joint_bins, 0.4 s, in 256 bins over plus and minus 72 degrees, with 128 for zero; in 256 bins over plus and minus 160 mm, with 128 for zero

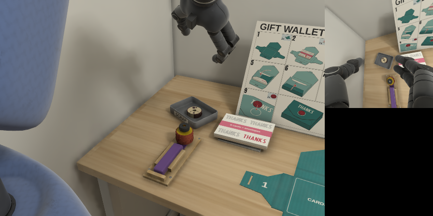R joints 150 14 -111 120 -43 8 -63, 636 193 285, 53 38 -76, 9 -91 -40, 85, tips 0 -54 176, 15 53 178, -15 53 178. Torso joints 456. Camera 33 -228 553, 61 58 -53, 66 -75 -6

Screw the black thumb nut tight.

129 129 127 129 129 123 118 143 128 128 128 128 128 128 128 128 128 128
